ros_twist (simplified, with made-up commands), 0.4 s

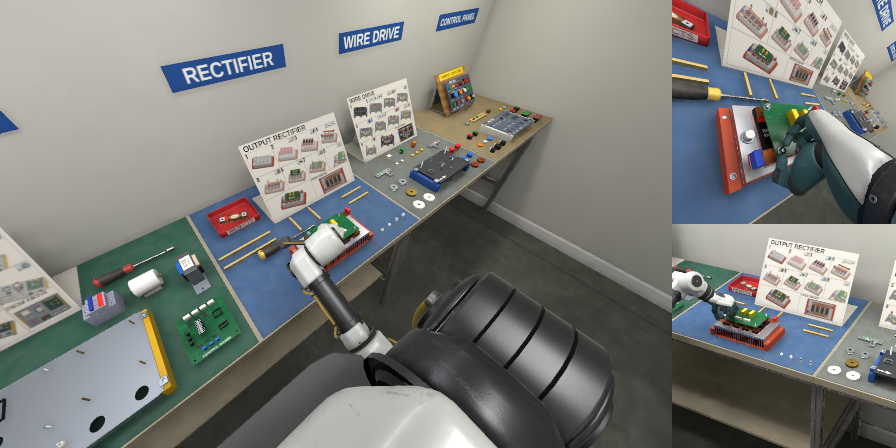R 419 -319 79, 6 -6 -100, 74 -66 9, 8, tips 17 30 106, 18 61 109, 7 45 63, -10 43 56, -22 41 51. Base. Head -40 48. Camera 51 -54 699, 51 -43 -74, -64 -77 0

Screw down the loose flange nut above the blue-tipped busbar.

twist: {linear: {x: 0.004, y: 0.001, z: 0.004}, angular: {x: 0.00, y: 0.00, z: 0.65}}
gripper: {position: 0.009}
thumb: {thumb_x: 0.000, thumb_y: 0.000, thumb_z: 0.000}
index: {index_x: 0.000, index_y: 0.003, index_z: 0.000}
middle: {middle_x: 0.000, middle_y: 0.000, middle_z: 0.000}
ring: {ring_x: 0.000, ring_y: 0.000, ring_z: 0.000}
little: {little_x: 0.000, little_y: 0.000, little_z: 0.000}
cmd_vel: {linear: {x: 0.000, y: 0.000}, angular: {z: 0.000}}
head: {pan: 0.00, tilt: 0.00}
